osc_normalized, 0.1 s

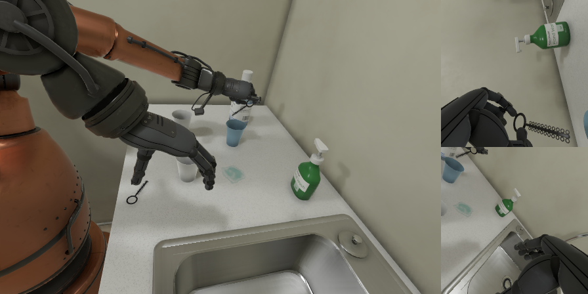R 461 -230 216, 0 0 -100, 100 0 0, 81, tips 13 -10 103, 18 89 104, 3 90 105, -11 90 102. L 711 99 172, 70 39 -59, -67 64 -37, 12, tips 14 -21 91, 15 -55 92, 5 -37 54, -8 -35 48. Camera 456 -447 443, 25 75 -61, 97 -22 12

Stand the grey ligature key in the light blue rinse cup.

[0.000, 0.000, 0.000, 0.000, 0.000, 0.000, -1.00, 0.000, 0.000, 0.000, 0.000, 0.000, 0.000, 0.000, 0.000, 0.000, 0.000, 0.000, 0.000, -0.004, 0.019, 0.001, 0.000, 0.000, 0.000, 1.00, 0.000, 0.000, 0.000, 0.000, 0.000, 0.000, 0.000, 0.000, 0.000, 0.000, 0.000, 0.000]
